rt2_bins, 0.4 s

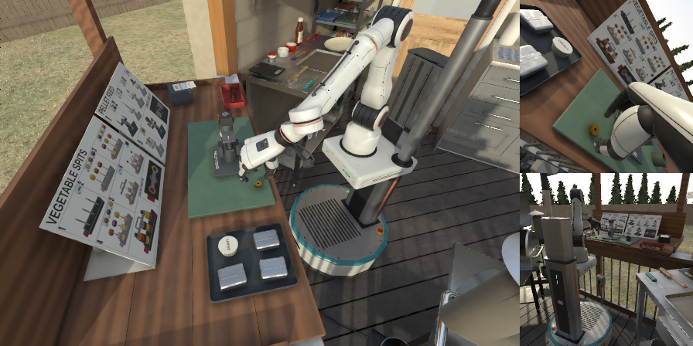R 618 124 1012, -4 -26 -97, 99 -15 0, 33, tips 21 29 177, 22 104 178, 9 61 105, -14 57 94, -30 55 85. Base. Camera 819 696 1649, -25 -66 -71, -94 35 0

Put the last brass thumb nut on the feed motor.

0 125 129 109 129 127 128 229 129 138 128 128 117 128 128 128 128 128 128 128 128 128 128 128 128 128
